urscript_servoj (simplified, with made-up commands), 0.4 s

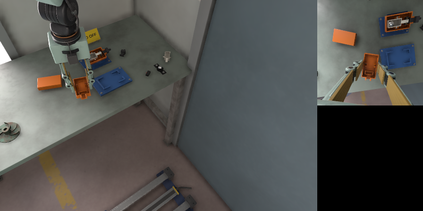R joints -38 49 116 1 16 -36, 568 417 68, -1 0 -100, 95 -30 -1, 55. Torso joints 224. Camera 403 -267 835, 38 44 -81, 80 -59 6
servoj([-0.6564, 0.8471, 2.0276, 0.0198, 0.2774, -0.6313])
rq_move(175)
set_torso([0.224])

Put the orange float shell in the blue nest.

servoj([-0.6272, 0.8633, 1.9600, -0.0027, 0.3217, -1.1815])
rq_move(184)
